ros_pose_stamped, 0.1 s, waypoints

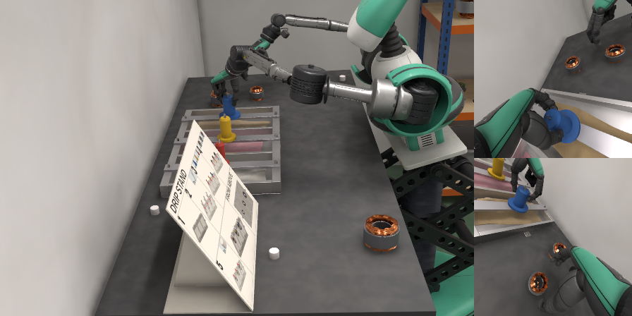R 488 -475 103, 2 -1 -100, 94 35 1, 77, tips 14 1 124, 24 93 125, 6 93 125, -10 40 66, -22 39 60. L 596 -210 109, -1 -2 -100, -69 73 -1, 35, tips 15 -22 124, 23 -72 125, 6 -72 126, -10 -43 56, -22 -42 51. Base. Camera 539 1632 845, 2 -89 -46, -100 1 -7
right_pose: {position: {x: 0.4882, y: -0.4748, z: 0.1027}, orientation: {x: 0.571, y: 0.821, z: 0.001, w: 0.010}}
right_gripper: {position: 0.0771}
right_thumb: {thumb_x: 0.0145, thumb_y: 0.0010, thumb_z: 0.1241}
right_index: {index_x: 0.0238, index_y: 0.0930, index_z: 0.1255}
right_middle: {middle_x: 0.0063, middle_y: 0.0932, middle_z: 0.1255}
right_ring: {ring_x: -0.0100, ring_y: 0.0404, ring_z: 0.0656}
right_little: {little_x: -0.0216, little_y: 0.0387, little_z: 0.0597}
left_pose: {position: {x: 0.5957, y: -0.2099, z: 0.1090}, orientation: {x: 0.370, y: -0.929, z: 0.008, w: 0.006}}
left_gripper: {position: 0.0354}
left_thumb: {thumb_x: 0.0149, thumb_y: -0.0218, thumb_z: 0.1243}
left_index: {index_x: 0.0234, index_y: -0.0721, index_z: 0.1254}
left_middle: {middle_x: 0.0064, middle_y: -0.0722, middle_z: 0.1256}
left_ring: {ring_x: -0.0104, ring_y: -0.0432, ring_z: 0.0558}
left_little: {little_x: -0.0221, little_y: -0.0421, little_z: 0.0510}
base: {forward: 0.0000, left: 0.0000, turn_left: 0.000}

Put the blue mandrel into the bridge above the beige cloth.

right_pose: {position: {x: 0.4885, y: -0.4746, z: 0.1030}, orientation: {x: 0.571, y: 0.821, z: 0.001, w: 0.010}}
right_gripper: {position: 0.0766}
right_thumb: {thumb_x: 0.0145, thumb_y: 0.0015, thumb_z: 0.1241}
right_index: {index_x: 0.0238, index_y: 0.0932, index_z: 0.1255}
right_middle: {middle_x: 0.0063, middle_y: 0.0930, middle_z: 0.1255}
right_ring: {ring_x: -0.0100, ring_y: 0.0403, ring_z: 0.0652}
right_little: {little_x: -0.0213, little_y: 0.0386, little_z: 0.0597}
left_pose: {position: {x: 0.5961, y: -0.2093, z: 0.1085}, orientation: {x: 0.370, y: -0.929, z: 0.001, w: 0.005}}
left_gripper: {position: 0.0211}
left_thumb: {thumb_x: 0.0169, thumb_y: -0.0378, thumb_z: 0.1213}
left_index: {index_x: 0.0226, index_y: -0.0639, index_z: 0.1230}
left_middle: {middle_x: 0.0064, middle_y: -0.0651, middle_z: 0.1239}
left_ring: {ring_x: -0.0106, ring_y: -0.0435, ring_z: 0.0555}
left_little: {little_x: -0.0214, little_y: -0.0412, little_z: 0.0510}
base: {forward: 0.0002, left: 0.0001, turn_left: -0.001}
